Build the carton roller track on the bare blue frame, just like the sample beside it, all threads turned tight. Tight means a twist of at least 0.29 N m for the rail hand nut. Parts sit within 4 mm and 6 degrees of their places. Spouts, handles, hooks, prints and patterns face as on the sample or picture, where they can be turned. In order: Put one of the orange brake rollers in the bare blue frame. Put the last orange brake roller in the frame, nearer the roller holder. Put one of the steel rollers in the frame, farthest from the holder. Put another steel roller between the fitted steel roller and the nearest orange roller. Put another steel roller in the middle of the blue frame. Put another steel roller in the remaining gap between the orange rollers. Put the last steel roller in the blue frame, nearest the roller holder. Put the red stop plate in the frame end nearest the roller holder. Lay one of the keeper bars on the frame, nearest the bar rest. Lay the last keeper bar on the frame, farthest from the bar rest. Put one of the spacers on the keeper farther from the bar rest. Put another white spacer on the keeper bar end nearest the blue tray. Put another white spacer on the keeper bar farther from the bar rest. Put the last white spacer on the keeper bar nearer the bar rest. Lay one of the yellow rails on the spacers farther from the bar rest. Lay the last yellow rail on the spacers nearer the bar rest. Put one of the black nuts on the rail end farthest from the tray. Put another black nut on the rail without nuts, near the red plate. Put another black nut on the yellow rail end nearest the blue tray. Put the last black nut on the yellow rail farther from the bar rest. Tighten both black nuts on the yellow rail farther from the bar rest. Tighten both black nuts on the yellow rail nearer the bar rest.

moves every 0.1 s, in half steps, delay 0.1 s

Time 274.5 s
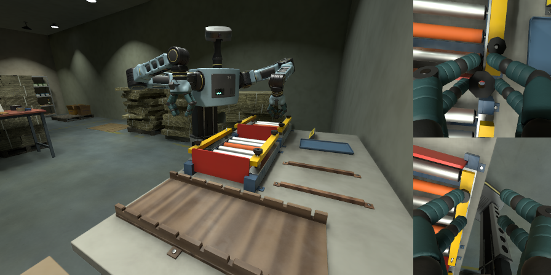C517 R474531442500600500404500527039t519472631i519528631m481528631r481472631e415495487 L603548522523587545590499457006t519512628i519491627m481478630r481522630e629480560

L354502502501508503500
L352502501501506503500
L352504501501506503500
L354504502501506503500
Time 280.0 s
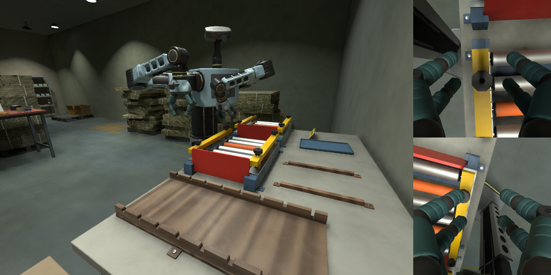C517 R474531442500600500404500527039t519472631i519528631m481528631r481472631e415495487 L531554521528586542583500445054t519535631i519465631m481465631r481535631e585486524

R500480504e500482500 L501482503e500486500
R501462503e500466500 L501464503e500470500
R501446503e502456497 L501446506e502454501
R502442504e502454497 L501444506e502450501
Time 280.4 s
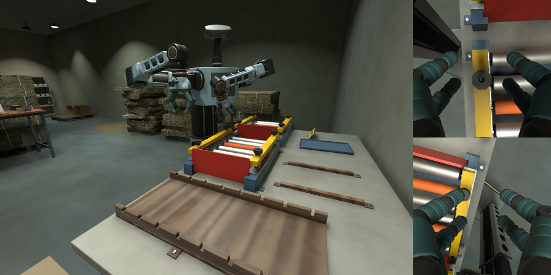C517 R474526442500600500404500527039t519472631i519528631m481528631r481472631e415491487 L531549520528586542583500445054t519535631i519465631m481465631r481535631e585482524

R501446506e501454498 L500448504e500452500
R501448503e500452500 L501450503e498452499
R501450503e500450500 L501450503e498450499
R501454503e499446502 L501456503e498452499
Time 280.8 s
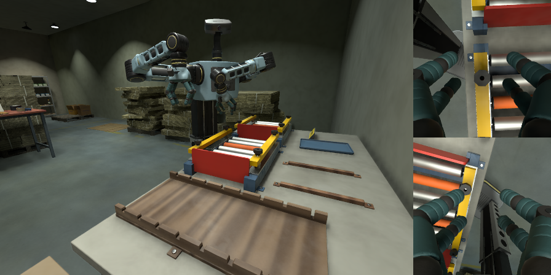C517 R474519442500600500404500527039t519472631i519528631m481528631r481472631e415485486 L531541521528586542583500445054t519535631i519465631m481465631r481535631e585476524

Re498456503 L501470503e497464498
hold
R500494504
hold
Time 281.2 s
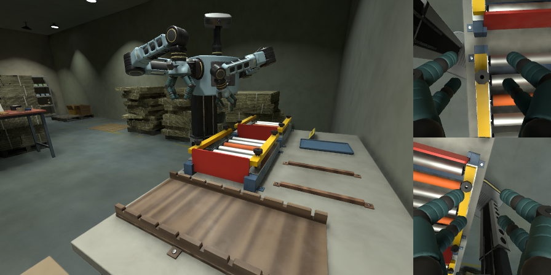C517 R474514442500600500404500527039t519472631i519528631m481528631r481472631e415478487 L531537521528586542583500445054t519535631i519465631m481465631r481535631e585469524

hold
hold
hold
R504504505500496500500 L501502503496496502500
R507512507500492500500 L501504503492492505500
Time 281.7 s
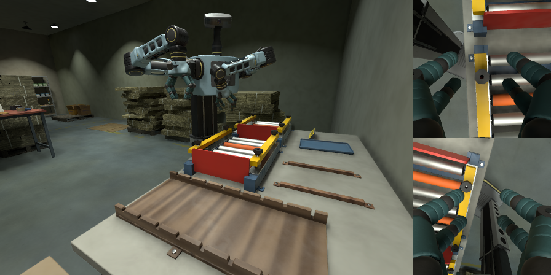C517 R474514442500600500404500527039t519472631i519528631m481528631r481472631e415478487 L531536521528586542583500445054t519535631i519465631m481465631r481535631e585469524

R511522509500484500500 L501504503491490506500
R516528512500480500500t500504500i500495500m500496500r500505500 L501504503491490506500
R520538513500474500500t500504499i500494499m500494499r500506499 L499506502491490506500
R524546515500468500500t500504500i500496500m500496500r500504500 L499506502490490505500
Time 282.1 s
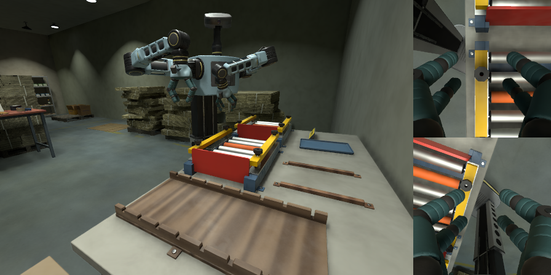C517 R476519443500600500401500517034t519475631i519525631m481525631r481475631e415478487 L531538520523589539586500450054t519535631i519465631m481465631r481535631e588469525

R526552516498462499500t500505499i500493498m500492498r500507498 L500508500487486506500
R526556518498460499500t500499500i500500501m500500501r500500501 L500510500483484508500
R528558519498460499500t500499501 L500514500479478511500
R531558519500460500500t500499501i500502501m500503501 L500516500474472512500t500494500i500506500m500506500r500494500
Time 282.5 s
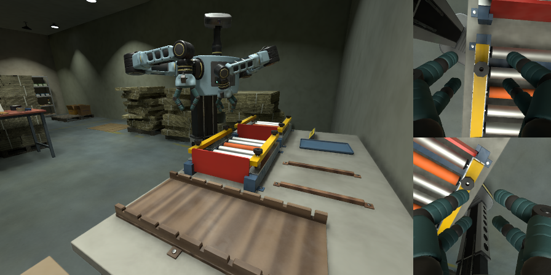C517 R480527445500600500400500497028t519477630i519522631m481521631r481478630e415478486 L531539520517593534590499456054t519535631i519465631m481465631r481535631e591468526

R531560519500460500500r500499500 L498518499471470513500t500498500i500502500m500502500r500498500
R529562518500460500500 L498520499467468512500t500495499i500508499m500508499r500492499
R527568517498460499500 L497520498468468511500t500494500i500505500r500495500
R526574518498462499500 L497524498466468510500i500505500m500505500r500495500
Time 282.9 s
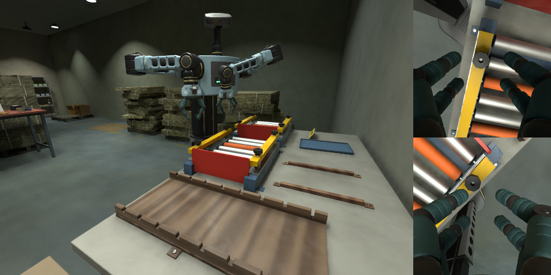C517 R485539448500600500404500471030t519477631i519523631m481524631r481477631e418480482 L530543518505598517597499475043t519530631i519471631m481471631r481529631e598466529

R523582516498468499500 L496546500470472507500t500495500i500504500m500505500r500495500
R519588514500474500500 L497568501472476507500t500498500i500502500m500501500r500498500
R514578508500482500500 L498576503482484506500t500495499i500506499m500506499r500493499e485512491
R507562507 L499568502491490504500t500498500i500503500m500502500r500498500e461478490
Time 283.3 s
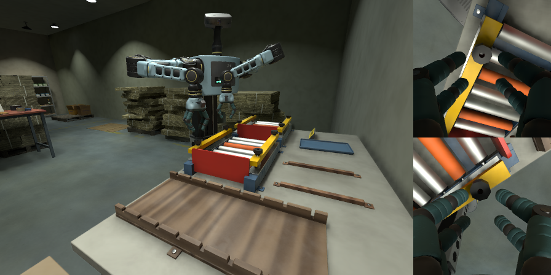C517 R489553450500600500410500456030t519477631i519523631m481524631r481477631e420482479 L530553518500600501599500489034t519525631i519475631m481475631r481525631e598465529

R502538504 L501542503t500496499i500505499m500506499r500494499e459466494
L501520503t500500501i500500501m500500501r500501500
L501506503498500499500t500501500
L502500504
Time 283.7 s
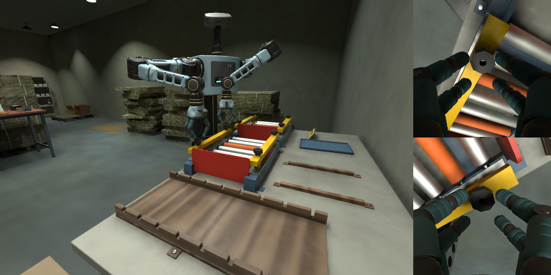C517 R489558450500600500411500454030t519477631i519523631m481524631r481477631e421483478 L529559517500600500600500491030t519523631i519477631m481477631r481522631e593461528

Lm500499500
hold
hold
hold
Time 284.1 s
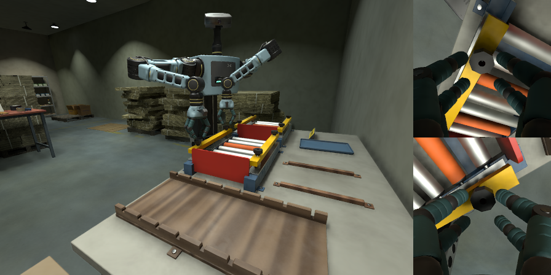C517 R489558450500600500411500454030t519477631i519523631m481524631r481477631e421483478 L530559517500600500600500491031t519524631i519476631m481477631r481523631e593461528

R502498504
hold
R504498505
L501500503
hold
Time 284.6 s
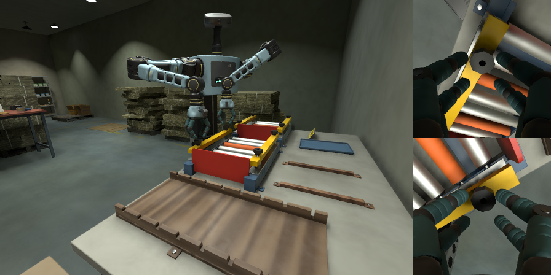C517 R489558450500600500411500455030t519477631i519523631m481524631r481477631e421483478 L530558517500600500600500491031t519524631i519476631m481477631r481523631e593461528

hold
R497510501500484500500 L500512504e475482499
R496522500500468500500 L500524507500498500500e456468499
R496532500500456500500 L501532506e440462498
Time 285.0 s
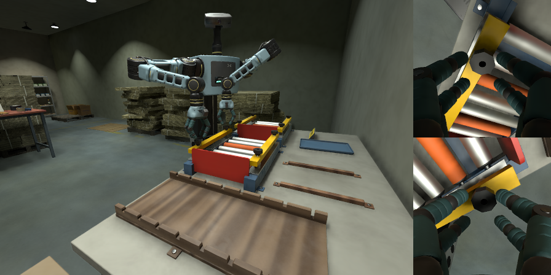C517 R489560450500600500414500448030t519477631i519523631m481524631r481477631e421484478 L530560518500600500600500491031t519524631i519476631m481477631r481523631e589459528

R496534502498448499500 L500534504e437466499
R498524503498426499500 L501524503500496500500e442468502
R500512504500408500500 Le463478503
R502502504500424500500
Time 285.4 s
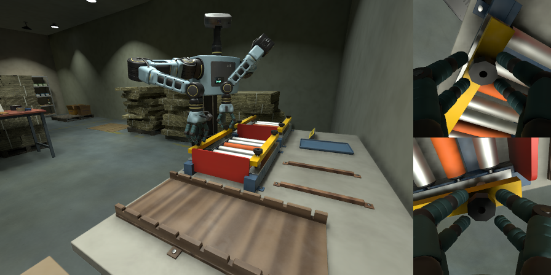C517 R489564449500600500441500420030t519477631i519523631m481524631r481477631e422484477 L529565518500600500600500493031t519524631i519476631m481477631r481523631e580453528

R502498504500456500500
hold
hold
hold
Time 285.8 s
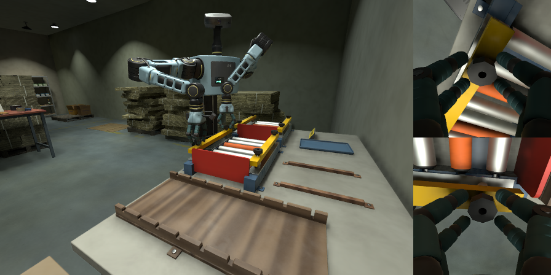C517 R489564449500600500457500410030t519477631i519523631m481524631r481477631e422484477 L530565518500600500600500494031t519524631i519476631m481477631r481523631e579453528

hold
R501498503500458500500 L501498503500506500500
R501498503500416500500 L503498502503512499500e514512497
R501500503500384500500 L503500502503512499500
R501500503500376500500
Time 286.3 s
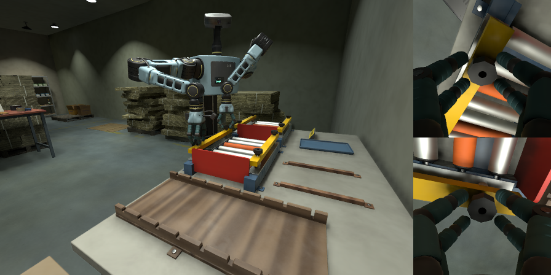C517 R489564449500600500483500401030t519477631i519523631m481524631r481477631e422485477 L530565518500600501599500490031t519524631i519476631m481477631r481523631e581454528

R501500503500372500500 L501500503
R501498503500372500500
R501498503500370500500
R501498503500376500500t500507500i500494500m500494500r500506500 Lt500495500i500507499m500506500r500495500
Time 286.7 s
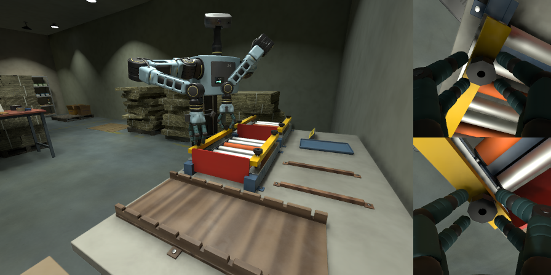C517 R489565449500600500554500416030t519477631i519523631m481524631r481477631e422485477 L530565517500600501599500488031t519524631i519476631m481477631r481523631e581454528

R501498503500402500500t500503499i500497499m500497499r500502499 Lt500488500i500512499m500512500r500489500
R501498503500434500500t500507498i500490497m500489497r500510498 Lt500493500i500506499m500506499r500494500
R501498503500466500500t500505500i500495500m500495500r500504500 Lt500496499i500508498m500507498r500493498
Rt500503501r500503501 Lt500495497i500513495m500511495r500489496
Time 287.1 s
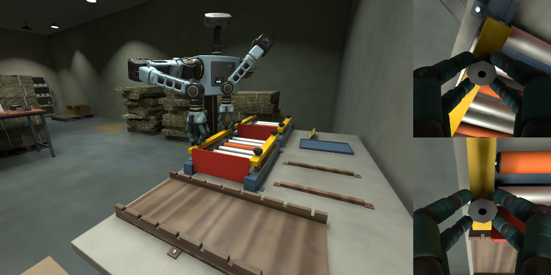C517 R489564449500600501589500455018t519483630i519517630m481517630r481483630e422485477 L530565518500600501599500488017t519516631i519483631m481484631r481517631e581454528

Rt500499500i500500501m500500501r500500501 Lt500492496i500516493m500514494r500486494
Rt500504498i500491497m500491497r500509497 Lt500493497i500515494
R501500503t500510495i500483492m500483492r500517492 Lr500488495
Rt500513495i500479490m500480490r500520491
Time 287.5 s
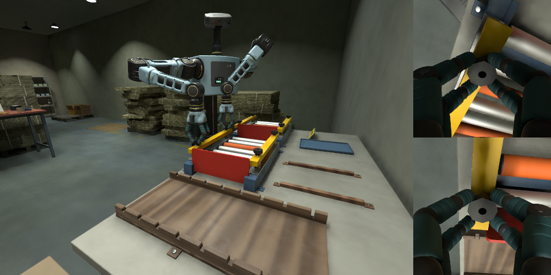C517 R489564449500600501591500458015t519485630i519516631m481515631r481485630e422485477 L530565518500600501599500488012t519514629i519485630m481488629r481514630e581454528

R501500503500508500500t500513495i500479490m500480491r500519491 L502498504498508499500e508508498
R500500504500522500500r500518492 L502500504497524501500t500494497i500516493m500512494r500486494e522524495
R500502504500552500500i500481491 L501502503497554501500t500492497i500518492m500515493r500484493e543546491
R501502503500590500500t499510496r500518492 L501502503500590500500t499494498i500516493m500512495r500486494e556566490
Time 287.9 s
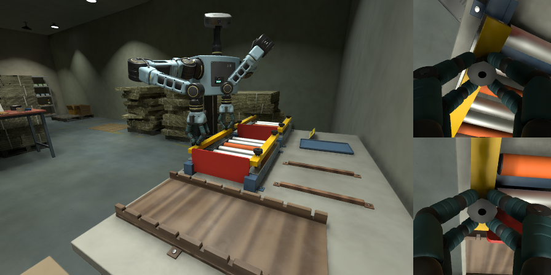C517 R489565449500600501588500452008t520489629i519513630m481512629r481488629e422485477 L530565518501600500598500480011t519513629i519485630m481488629r481514630e584457527

R501502503500620500500 L502502504500620500500t499493497i500518492m500513494r500485493
R501502503500636500500 L503502502498636499500t499492496i500520491m500515493r500483492
R500502504500642500500 L503502502498640499500
R500502504500644500500 L503500502498642499500t499490496i500521490m500517492r500482492
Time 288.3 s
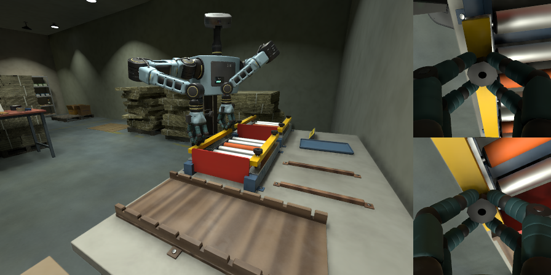C517 R489565449501600500540500408008t520489629i519513629m481512629r481488629e422485477 L530565518500600500565500424010t519512628i519486630m481489629r481513629e590464526

R501502503500644500500 L502500501500644500500i500521491
R501502503502644501500 L502500501500644500500
R501502503502644501500 L502500501497644501500
R501502503500644500500 L502500501497642501500
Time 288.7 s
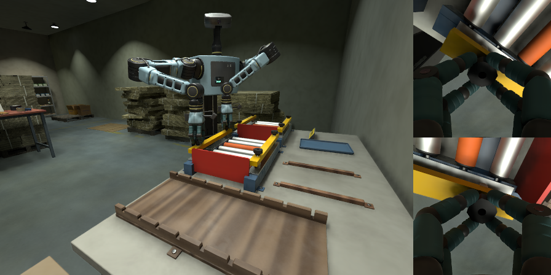C517 R489565449501600500460501408008t520489629i519513629m481511629r481488629e422485477 L530565518501600500488500401009t519512628i519487630m481489629r481513629e591465526

R501502503499644502500 L502500501497642501500
R501502503499644502500 L502500501498644499500
R501502503500644500500 L502500501500644500500
R501502503500644500500 L502500501500644500500
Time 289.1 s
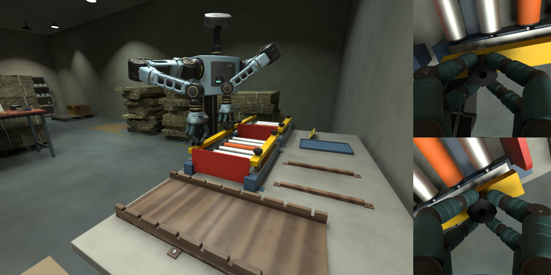C517 R489565449500600500406500467008t520489629i519513629m481511629r481488629e422485477 L530565518500600499419500441009t519512629i519487630m481490629r481513629e591466527

R501502503500644500500 L500500500500642500500
R501502503500644500500 L500500500500644500500
R501502503500644500500 L499500502499644502500e500500500
R501502503500644500500 L499500502499644502500
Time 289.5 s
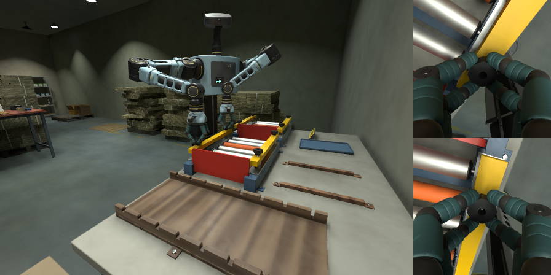C517 R489565449500600500407500538008t520489629i519513629m481511629r481488629e422485477 L530565518500600500400500509009t519512629i519487630m481490629r481513629e592467527

R501502503500644500500 L499500502499644502500
R501502503500644500500 L501500503498642499500
R499502502500644500500 L501500503498642499500
R499502502502644501500 L501500503500644500500
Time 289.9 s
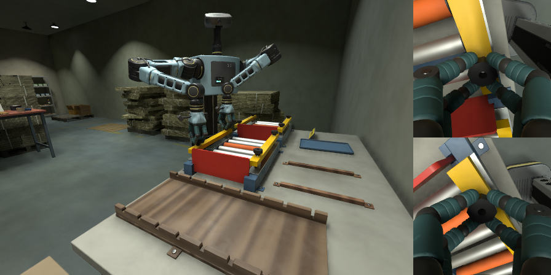C517 R489565449500600499474501597008t520489629i519513629m481511629r481488629e422485477 L530565518499600500448500585009t519512629i519487630m481490629r481513629e592467527

R499502502502644501500 L501500503500644500500
R501502503500644500500 L501500503500644500500
R501502503500644500500 L501500503500644500500
R500502504500644500500 L501500503500644500500e496498500
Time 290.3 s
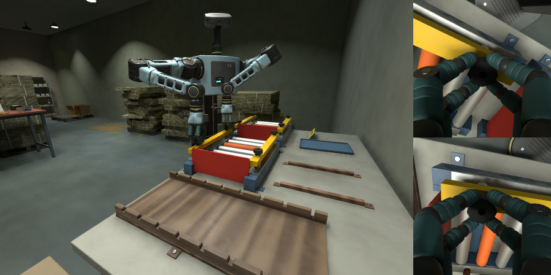C517 R489565449500600500544500590008t520489629i519513629m481511629r481488629e422485477 L530565517500600500517500599009t519512629i519487630m481490629r481513629e593467527

R498502503500644500500 L501500503500642500500
R498502503500644500500 L502500504498642499500
R500502504500626500500t499508497i500483493m500485493r500515493 L502500504498624499500t499492497i500518492m500514494r500484493
R500502504500592500500t499500500i500493498m500495498r500505498 L502500504498590499500t499499500i500507497m500504499r500494498e507510500
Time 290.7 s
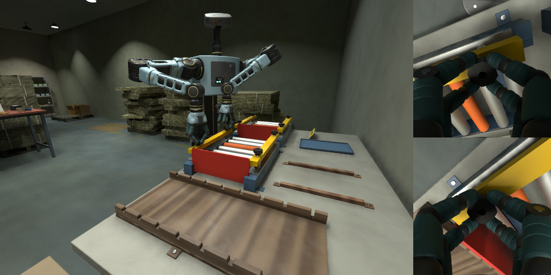C517 R489565449500600500598500519008t520489629i519513629m481511629r481488629e422485477 L530566518500600501589500546009t519512629i519487630m481490629r481513629e592467527

R500502504500554500500t499491502i500506501m500507501r500493501 L502502504500552500500t499508502i500495500m500492501r500506501e510524499
R501502503500526500500t499488502i500510501m500511502r500489502 L502502504500524500500t499511502i500490501m500488502r500510502
Rt499488502i500511501m500512502r500488502 Lt499511502i500490501m500487502r500511502
R500500504t499491501i500509501m500511502r500489502 Lt500508501i500491501m500488502r500510501
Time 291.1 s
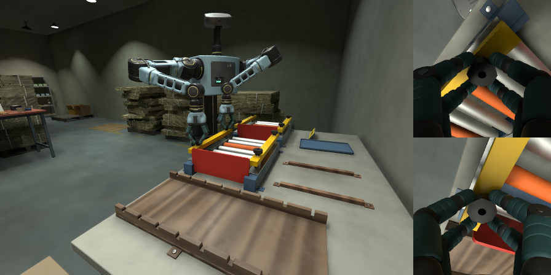C517 R489565449500600500599500487023t519480631i519519630m481518630r481482630e422485477 L530566518500600501599500516024t518520630i519481631m481482630r481519631e594470527

Rt500498500i500503500m500504500r500495500 Lt500502500i500497500m500495500r500504500
Rt500501500r500499500 Lm500499500r500501500
Ri500499500m500499500r500502500 Lt500498500i500501500m500502500r500499500
Rm500499500 Li500501500
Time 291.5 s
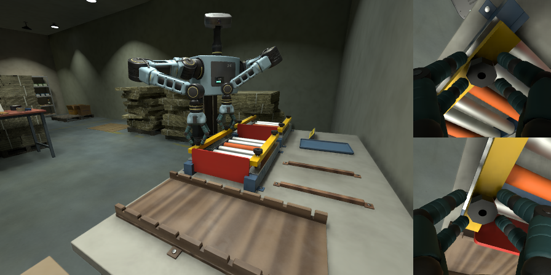C517 R489565449500600500599500486033t518475631i519524631m481524631r481475631e422485477 L530566518500600501599500516033t518524631i519476631m481475631r481525631e594470527

R502498501500476500500r500501500 L501498503500476500500r500499500e487486499
R501498503500434500500 L501498503500432500500
R501498503500396500500 L501498503500392500500
R500500504500374500500 L501500503500368500500
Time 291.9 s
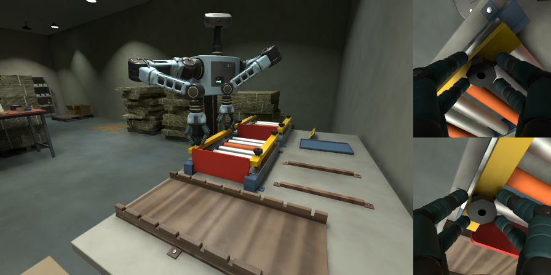C517 R489565449500600500600500507031t518477631i519524631m481524631r481477631e422485477 L530566518500600501593499536031t518523631i519476631m481477631r481524631e593468526

R501498503500368500500 L501500503500360500500
R501498503500364500500 L501500503500356500500e500498500
R501498503500364500500 L501498503500356500500
R501498503498364499500 L501498503500356500500
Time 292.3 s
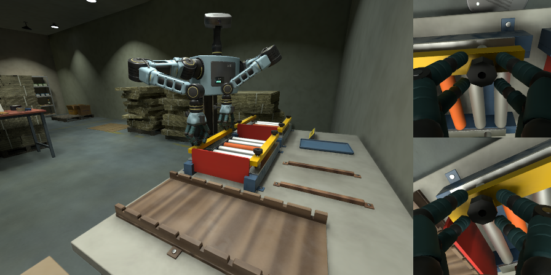C517 R489565449500600501568499574031t518477631i519524631m481524631r481477631e422485477 L530566518500600501539499592030t518523631i519476631m481477631r481524631e593468526

R501498503498364499500 L501498503500356500500
R501498503498364499500 L501500503500356500500
R501498503500364500500 L501500503500358500500e496496500
R501498503500364500500 L501500503500358500500
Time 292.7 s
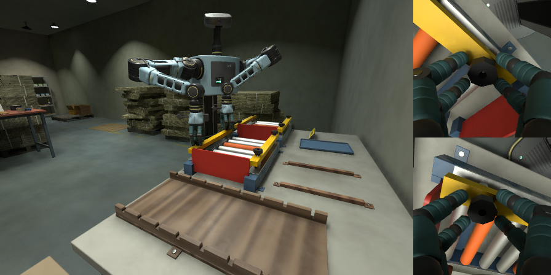C517 R489565449500600500505500600031t518477631i519524631m481524631r481477631e422485477 L530566518500600501468499595030t518523631i519476631m481477631r481524631e593468527

R501498503498364499500 L501498503500356500500
R501500503498364499500 L500498504500356500500
R501498503498364499500 L500498504500356500500
R501498503500364500500 L500500504500356500500
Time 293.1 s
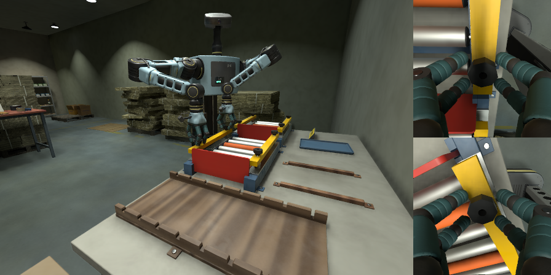C517 R489565449500600500426500568031t518477631i519524631m481524631r481477631e422485477 L530566518500600500405500531030t518523631i519476631m481477631r481524631e593467527

R501498503500364500500 L501500503500356500500
R501498503498364499500 L501500503500356500500
R501498503498364499500 L501498503500358500500e496496500
R501498503498362499500 L501498503500358500500
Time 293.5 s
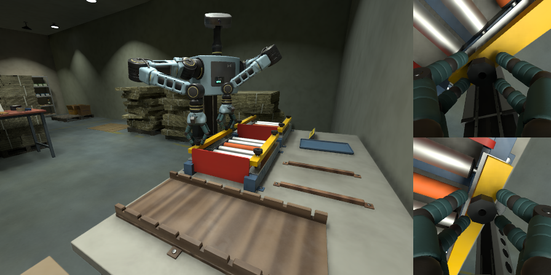C517 R489565449500600500400500496031t518477631i519524631m481524631r481477631e422485477 L530566518500600500413500451030t518523631i519476631m481477631r481524631e593468527

R500498504500362500500 L501498503500358500500
R500498504500364500500 L501500503500356500500
R501498503500364500500 L501500503500356500500
R501498503498364499500 L501500503500356500500
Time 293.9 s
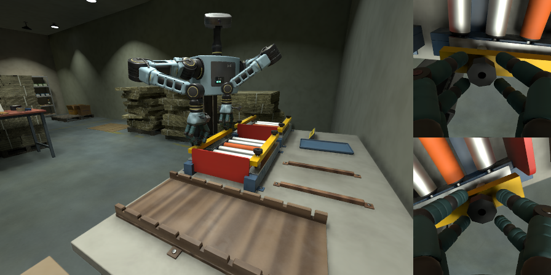C517 R489565449500600500433500426031t518477631i519524631m481524631r481477631e422485477 L530565518500600500477500403030t518523631i519476631m481477631r481524631e593467527

R501500503498364499500 L501498503500356500500e494500499
R501498503500364500500 L501498503502356501500
R501498503500364500500 L501498503502356501500
R501498503500364500500 L501500503502356501500e496498500
